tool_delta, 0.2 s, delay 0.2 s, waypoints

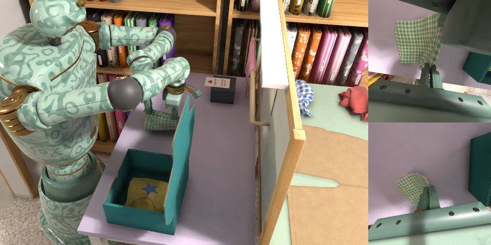R -34 804 946, -4 100 0, -21 -1 -98, 4. L -133 800 973, 9 100 -3, -19 -1 -98, 4. Base. Camera 944, 0 66 75, 100 0 0

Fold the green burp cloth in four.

R508498450500500501502 L513489451500502510497 B499500500
